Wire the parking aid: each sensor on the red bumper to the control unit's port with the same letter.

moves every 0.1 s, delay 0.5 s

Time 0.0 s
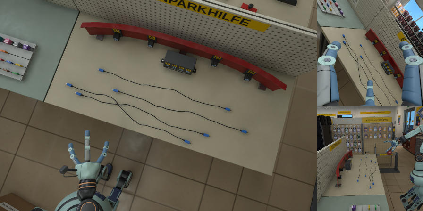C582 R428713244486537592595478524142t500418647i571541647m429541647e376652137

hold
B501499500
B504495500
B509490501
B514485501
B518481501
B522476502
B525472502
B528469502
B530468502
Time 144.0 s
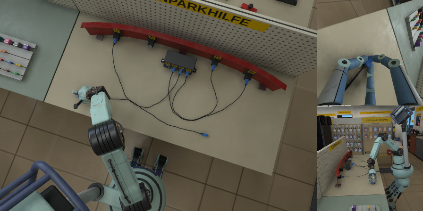C582 R385794308432571516486465593013t500486646i512507647m487509647e453682249

hold
R501499500
R501496500t500504498
R500491500t500505498i494496497m508495496
R500486500t500507497m509494495
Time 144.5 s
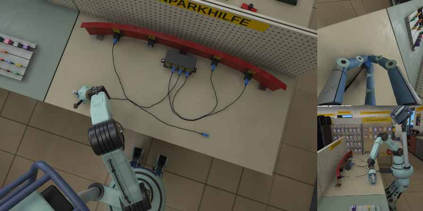C582 R385794308432571517486465593012t500484646i509505648m486509647e453682249

R500483500t500507496m510493494
R500483500t500508496i495497497m510492494
R500490500
R500496500500499500500
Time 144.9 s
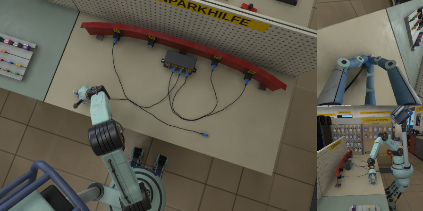C582 R385793308432571516486465593007t500485646i505503645m488508646e454681249

R500500500i496497497m509491493
hold
R503500501500502500500t500510495i494496496m511489492
R514494506501508502500t500513493i490493493m515487489
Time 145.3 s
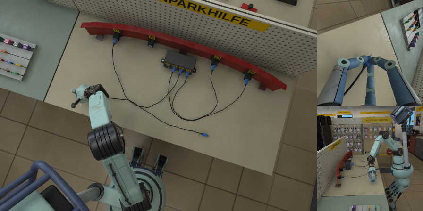C582 R385786308432571517486465593006t500485645i504502645m489508646e455678246

R527489512501515503500t500514493m516486489
R535490515501518503500i491494494
R537494516502518503500
R537496517502519503500t500514492
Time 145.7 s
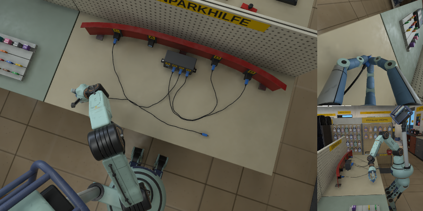C582 R385786308432571516485465593006t500485645i504502644m489508646e455677245

R536497517502519503500i492495495m515485488
R537498517502519503500
R537498517503519503500
R536498518503518503500
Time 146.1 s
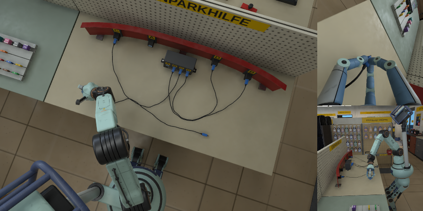C582 R397782314434568532507463593005t500485645i503501644m489507646e460674242

R536499518503519502500t499516491i491494494m518483486
R536499518503519502500t499518489i488492491m520482483
R536500518503519502500t499520488i486491490m522481481
R536500519503519502500t499520488i487491490
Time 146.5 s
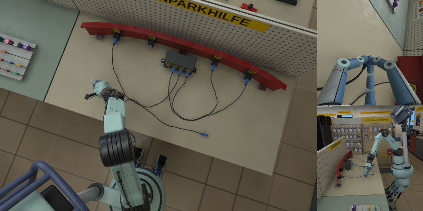C582 R414781322443564551534462586004t500486645i503501644m489507646e465671240

R535500519504519501500t499520488m522480481
R534500519504519501500t499520488i488492491
R535500520504520501500
R534500520504519501500
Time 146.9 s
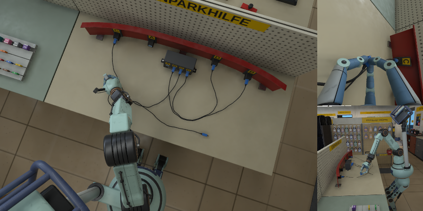C582 R430780330457559568558460571004t500486645i503501644m489507646e469671240

R535501521504519501500t499521487i489493492m522480480
R534501521504519500500
R533502521504519500500
R533502522504519500500t499520488i490493493
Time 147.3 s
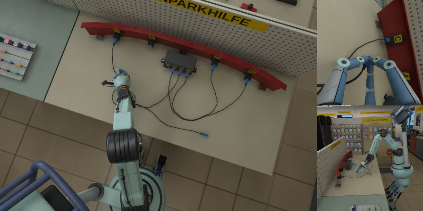C582 R446781338477555580576458551004t500486645i502501644m489507646e470672242

R532503523504519499500
R531503525504519499500t499521487m523479479
R528504526504518499500
R523504524503513499500t499520488i491494494
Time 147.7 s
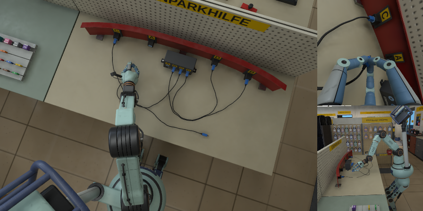C582 R460781346497551586586457529004t500486645i502501644m489507646e471676246

R516504520502507500500
R508502512501503500500t499518489i495496497m520480482
R502501505t499515492i498498499m516482486
Rt499516491
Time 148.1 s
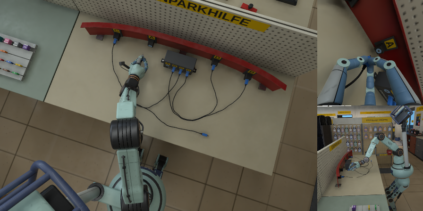C582 R477782357524546586590456498004t500486645i502501644m489507646e470682252

Rt499517490
R500500501t499517490
R502499507499500500500
R503499513498499501500
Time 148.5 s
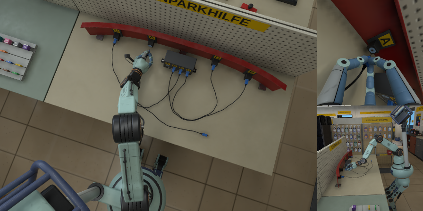C582 R483784364533544584589455489004t500486645i503501644m489507646e470689257

R503499512
R502500507t499517491
R501500505t499517491
R501500505t499517491
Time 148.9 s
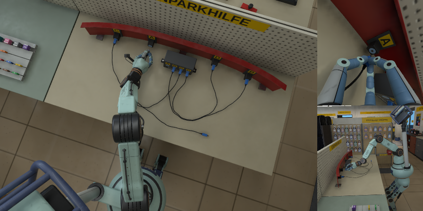C582 R483784364533544584589455489004t500486645i503501644m489507646e470689257

R502500504t499517490
R502500505t499519489i496496498m518480484
R502501506t499521487i494495496m521479481
R503501506t499522486i492494495m523478479
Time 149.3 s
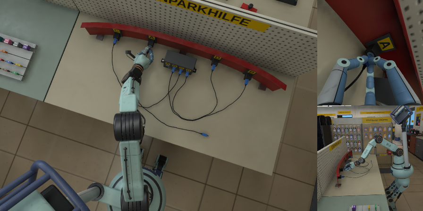C582 R484784369532546583589456490004t500486645i503501644m489507646e471691258

R503501507t499521487m522479479
R503502508t499520488i493495495m522479480
Rt499520488
Rt499520487i494495496
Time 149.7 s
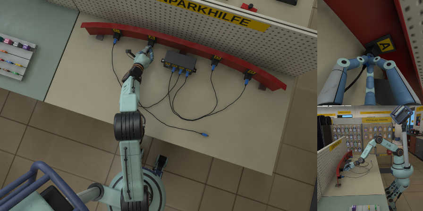C582 R484784370532546583589456490004t500486645i503501644m489507646e471692259

Rt499521487
Rt498521488i495495497
Rt498521488i495496497m522478480
R501501502t498521488
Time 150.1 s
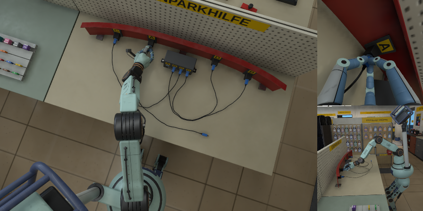C582 R484784371532546583589456490004t500486645i502501644m489506645e472692259

R500501499t499516491i496497498m519486486
R500501499t500506497i499499499m506494496
Rt500499500i501500500m499500500
Rt500497500i503501500m497501500
Rt500495500i504503500m496501500
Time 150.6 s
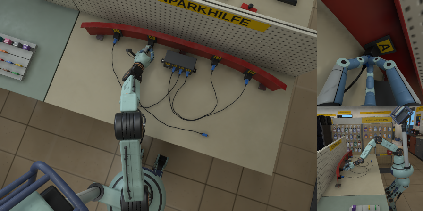C582 R485784372532546583589456490004t500486645i503501644m489506645e472693260

Rt500493500i514509501m495502500
Rt500494501i513508502m495502501
Rt500500501
R500500499t500502501
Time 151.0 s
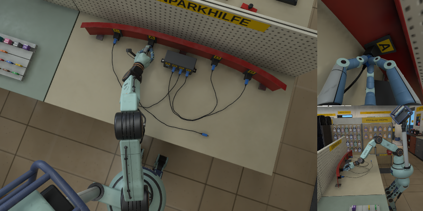C582 R485784371532545583589456490006t500484645i503501644m488508646e472692259

R499503494506499497500
R497506488512497495500
R495508486515496495500
R495507487515497495500
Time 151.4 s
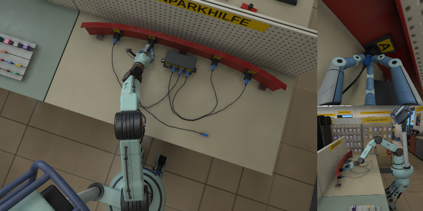C582 R485784371532545583589456490023t500477645i514508645m483510646e472693259

R496505492510498497500
R498502497
hold
hold
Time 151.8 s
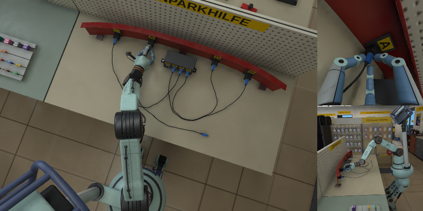C582 R484785369532537587588453488026t500479646i518510646m482510647e471694260

R499497490
R499493478500501500500t500498500i502502500m498501500
R503490468498506501500
R508490461496511501500m499501500
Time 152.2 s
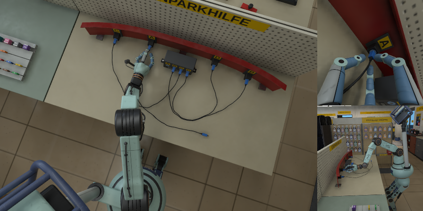C582 R483786365530523593586452484026t500479646i518510646m482510647e471698263

R513491457495515502500
R517492456494517503500
R521494455494519504500
R523495456494519504500
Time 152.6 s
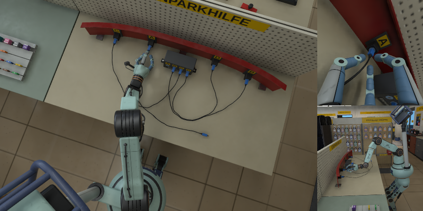C582 R482785361530523593586451484027t500479646i518510646m481511647e471695261

R523496458494519504500
R525497458494519505500
R526498458495519505500
R527498458495519505500
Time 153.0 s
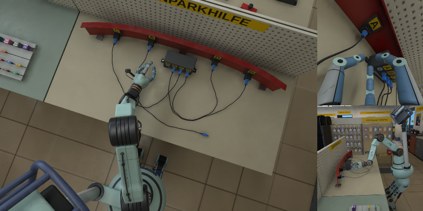C582 R488781343547530583583452471030t500477646i520512646m480512647e468684253

R528498459495519506500
R528499460496519506500
R529500460497519506500
R530500460497519506500
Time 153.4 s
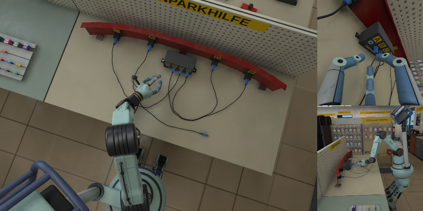C582 R498779323565539565576454453030t500477646i520512646m480512647e468676246

R531500460497520507500
R530501461497519507500
R531502460498519507500
R531502462499518507500
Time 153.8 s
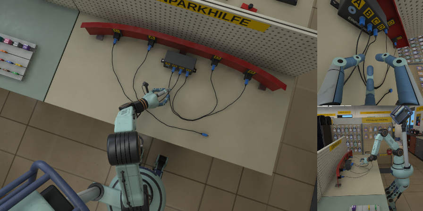C582 R511779305576549544564457437030t500477646i520512646m480512647e472670240

R532503462499518507500
R532503462499518507500
R532505462500518507500
R533507463501518507500
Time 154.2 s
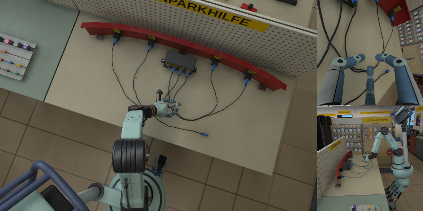C582 R524779286579558520549459423030t500477646i520512646m480512647e477666234

R530510469501517506500
R524512476500514505500
R514509487500508502500
hold
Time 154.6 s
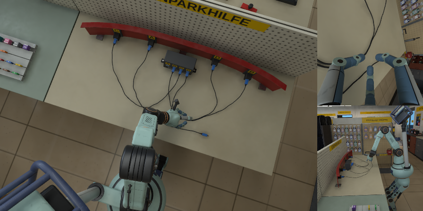C582 R535780271576565501533462414030t500477646i520512646m480512647e484663229

hold
R499500500500500500500
R502501499
R510505496
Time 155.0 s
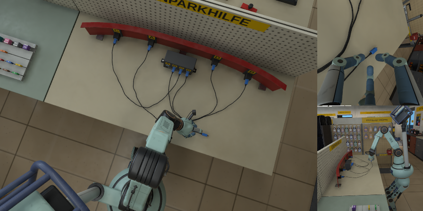C582 R549785255566573482512466407030t500477646i520512646m480512647e491664227

R519510493
R522513492
R520514494500500500500
R514513496
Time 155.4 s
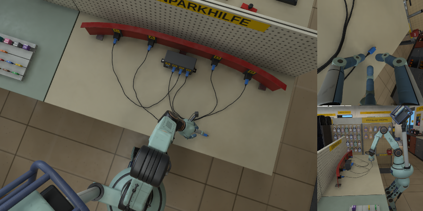C582 R550786254566573480510466406030t500477646i520512646m480512647e492664228

R507512497
R503508498
R501505499t500498501
Rt500502501i497498500m503497500
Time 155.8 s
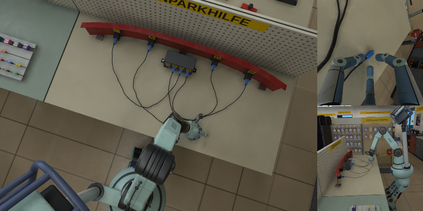C582 R557790251565573480509466406030t500477646i520512646m480512647e496666229

hold
Rt500502502i497498501
Rt500501502i497498501m502497501
Rt500502502i496497500m502497501
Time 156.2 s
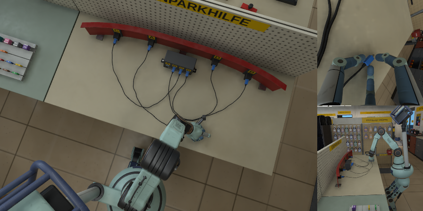C582 R561794250565573480509466406028t500479645i520512646m482512646e500669232

Rt500502501i495497499m503497500
Rt500497501i495497500m498499500
Ri496498500
Ri496498500
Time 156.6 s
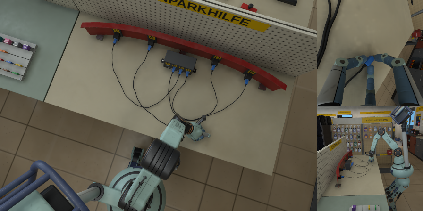C582 R561794250566573481509467406020t500484645i517510646m485510646e500669232

Ri495497500
Ri495497500
Rt500502499i494497496m504496497
Rt500504499i493496495m507495497
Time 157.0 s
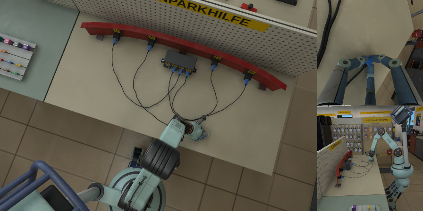C582 R561794250566573480509467406014t500486646i513507647m487510647e500669232

Rt500504498
R500501499
R500497499i492496496m506495497
R500493500t500505498i492496496
R500488500t500506498m507494496
